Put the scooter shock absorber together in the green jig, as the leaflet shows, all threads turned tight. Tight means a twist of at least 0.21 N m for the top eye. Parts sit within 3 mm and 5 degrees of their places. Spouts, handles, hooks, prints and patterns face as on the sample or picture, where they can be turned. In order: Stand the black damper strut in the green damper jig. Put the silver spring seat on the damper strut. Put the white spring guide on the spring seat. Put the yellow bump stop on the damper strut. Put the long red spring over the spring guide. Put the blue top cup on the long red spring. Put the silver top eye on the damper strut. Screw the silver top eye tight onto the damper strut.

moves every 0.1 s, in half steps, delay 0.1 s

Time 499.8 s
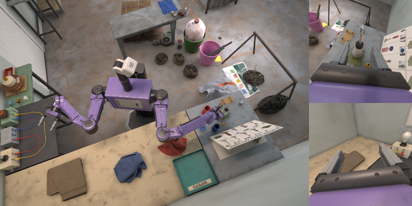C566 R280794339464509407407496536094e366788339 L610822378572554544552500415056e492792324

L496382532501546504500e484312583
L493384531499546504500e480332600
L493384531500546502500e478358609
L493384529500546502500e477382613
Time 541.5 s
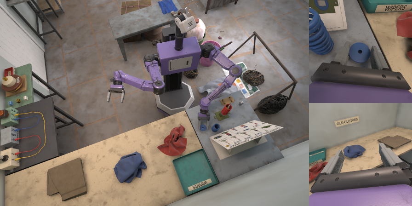C566 R404794387493509401400496507094e486788411 L575869353494555416400500507055e636801446

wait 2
L500482500
L502462501
L510428507
L521404515
L537388524
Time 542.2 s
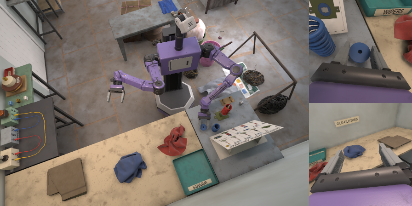C566 R404794387493509401400496507094e486788412 L575864353494555416400500507055e637798447

L553388533
L564388538
L570390540
L573392543
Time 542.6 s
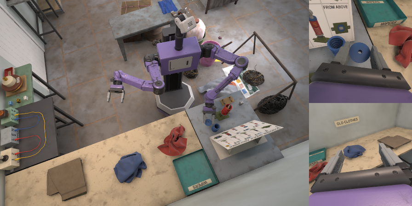C566 R404794387493509401400496507094e486788411 L583844358494554416400500507055e646787458

L574394544
L576398548
L578400549
L579408547
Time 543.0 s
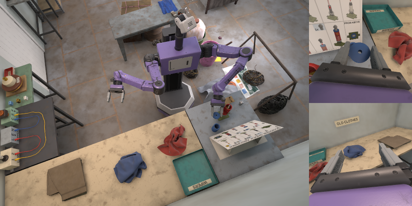C566 R404794387493509401400496507094e486788411 L596826366494554416400500507055e654782475

L576416545
L562436537
L546454528
L527476514
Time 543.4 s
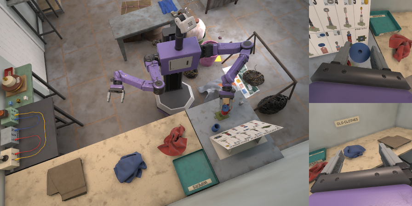C566 R404794387493509401400496507094e486788411 L609811374494554416400500507055e659784490

hold
hold
hold
hold
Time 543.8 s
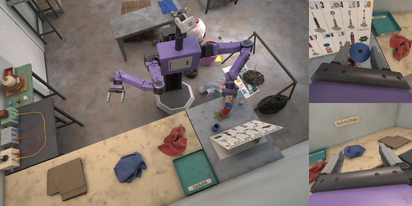C566 R404794387493509401400496507094e486788412 L612808376494555416400500507055e660785493

L515500511500500500504
L528504520
L537510527
L536516526
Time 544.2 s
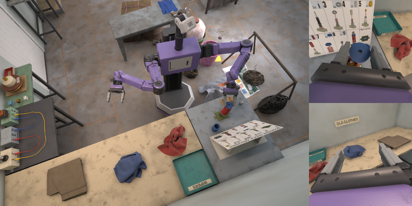C566 R403794387493509401400496507094e486788412 L615808378494555416400500507055e660787495

L526524519
L513530509
L503534502
L499536502
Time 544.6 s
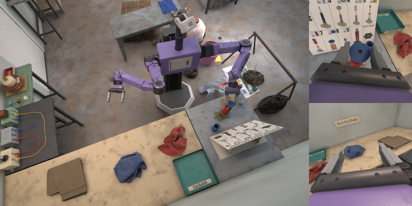C566 R404794387493509401400496507094e486788411 L620812381494555416400500507055e661792501

L499536502
L499538502
L500536500
L500534500
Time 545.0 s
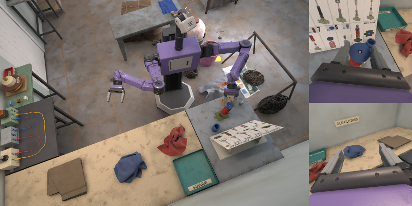C566 R404794387493509401400496507094e486788411 L619819381494555416400500507055e662794501

L500522500
hold
hold
hold
L500502500500500500519
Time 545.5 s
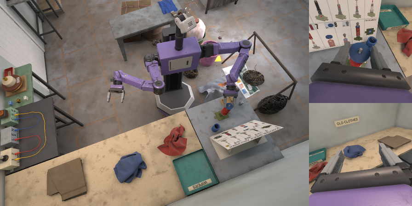C566 R404794387493509401400496507094e486788411 L619823381494555416400500507055e662795501

hold
hold
hold
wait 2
L501484506
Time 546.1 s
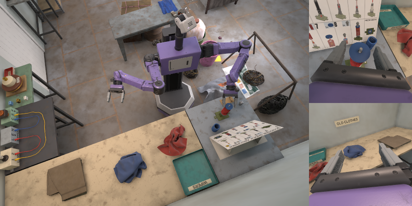C566 R404794387493509401400496507094e486788411 L619823381494555416400500507074e662795501

L502466511500500500472
L508442520502500501500
L518432530507498500500
L543460536519494501500
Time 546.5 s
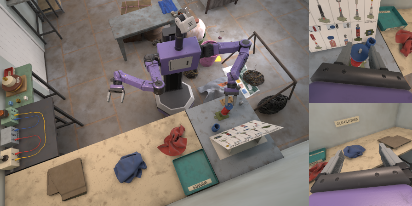C566 R404794387493509401400496507094e486788411 L620817383494555417400500507046e662795503

L565500540532492501500
L580536540542490503500
L584548538544490504500
L581556539545488503500
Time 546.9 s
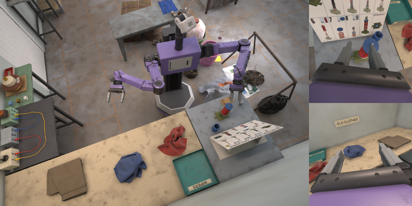C566 R404794387493509401400496507094e486788412 L631816390497569428400498502046e662797506

L576558538545488503500
L571562539545488503500
L567564536545488503500
L564570534545488503500
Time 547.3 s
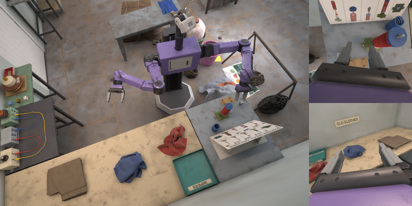C566 R404794387493509401400496507094e486788411 L645826397499586449400496494046e662797506

L561576534545488503500
L558580532543490502500
L553584533543490502500
L546582528542490500500
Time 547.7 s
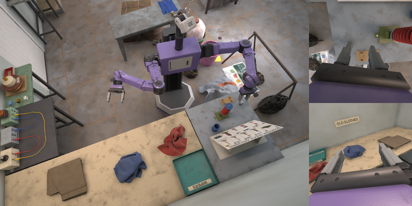C566 R404794387493509401400496507094e486788411 L656840403500597474401497487046e662794502

L538580525540490502500e495488452
L529564518532492501500e495492459
L519546514522494501500
L510524507513496499500
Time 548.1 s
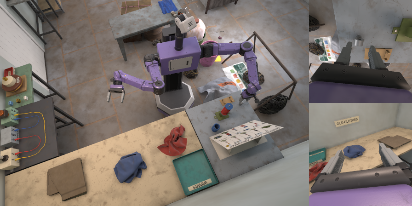C566 R404794387493509401400496507094e486788412 L662853407500600496402499481046e661792493

hold
hold
hold
hold
L500516500
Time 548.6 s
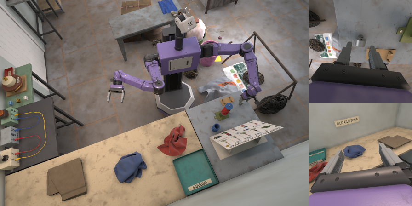C566 R404794387493509401400496507094e486788412 L663855408500600501402500479046e660791491

L500532500
L500546500
L501548498499502502500
L498544499
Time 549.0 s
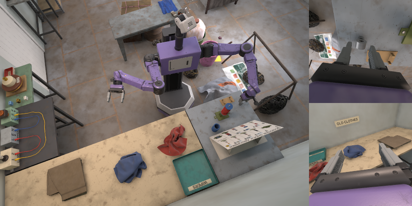C566 R404794387493509401400496507094e486788412 L663860408500600501402500479046e660792490

L498536499
L497522500
L500510500498500499460
L500500500498500499460
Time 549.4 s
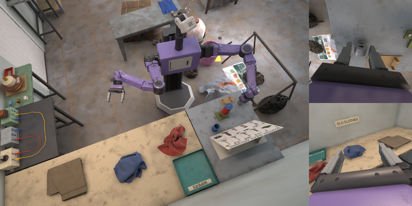C566 R404794387493509401400496507094e486788411 L663867407499600500402499480046e660793489

L500498500500500500466
hold
L500498500
hold
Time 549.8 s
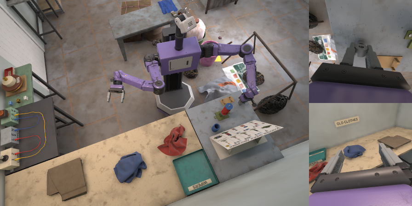C566 R404794387493509401400496507094e486788412 L663867407500600500402500480031e660793489

hold
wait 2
L500482500500496500500
L498462499500492500500
L487432493500486500500
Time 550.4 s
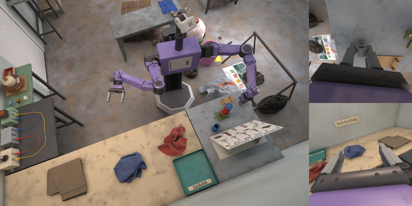C566 R404794387493509401400496507094e486788412 L663866407500600500402500480031e660793489

L473410486500484500500
L454398474501478498500
L436394466501474498500
L425396461500472500500
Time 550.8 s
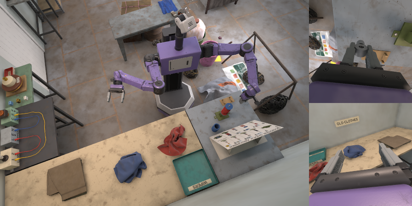C566 R404794387493509401400496507094e486788411 L659852405500600500404500471031e660789489

L422396458500474500500
L422398458500474500500
L423396457500474500500
L423398457500474500500
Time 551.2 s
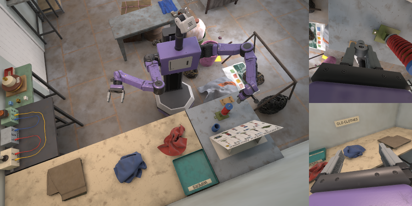C566 R404794387492509401400496507094e486788412 L646834398500600500411500455031e656781481

L423398457500476500500
L425402461500476500500
L431408462500478500500
L445426470499482502500
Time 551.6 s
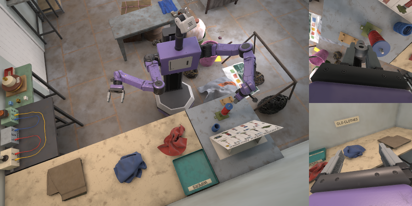C566 R404794387492509401400496507094e486788412 L632816391501600500419501442031e649771472

L459446478499486502500
L478472489
hold
hold
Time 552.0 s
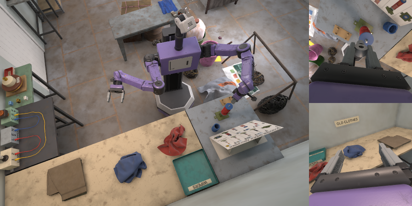C566 R403794387493509401400496507094e486788412 L624805386500600500425500434031e642765467

hold
hold
L489504492
L479508485
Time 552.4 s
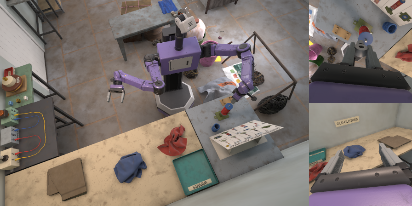C566 R404794387493509401400496507094e486788411 L624805386500600500425500434031e642765467

L476516482
L482522487
L490526493
L497530498
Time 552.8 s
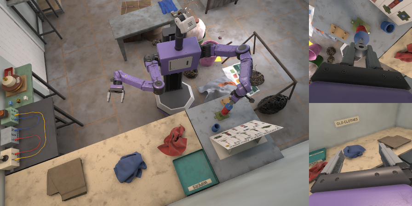C566 R403795387493509401400496507094e486788412 L620807384500600500425500434031e641766464

L500530500
L499530502
L500526500
L500522500
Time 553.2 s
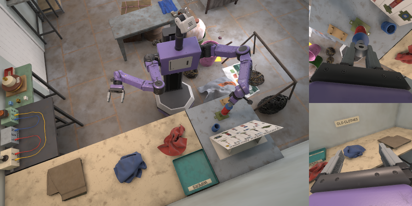C566 R404794387493509401400496507094e486788411 L620813383500600500425500434031e642768464

L500512500
hold
hold
hold
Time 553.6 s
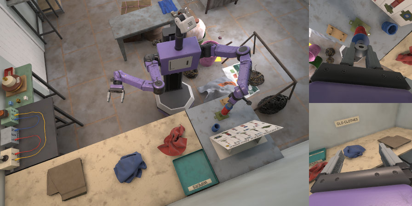C566 R404794387493509401400496507094e486788411 L620815383500600500425500434031e643769464

L501506498500536500500
L500506500500574500500
L500506500500610500500
L500506500500626500500
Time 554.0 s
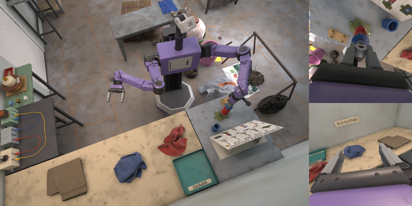C566 R403794387493509401400497507094e486788411 L620815383500600500414500449031e643769464

L501506498500634500500
L503506500500638500500
L503506500500638500500
L501506498500638500500
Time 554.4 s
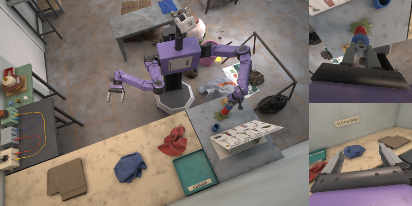C566 R403794387493509401400497507094e486788411 L620815383500600500403500524031e642768464

L501506498500638500500
L501506498500640500500
L501506498500640500500
L501506498498640499500
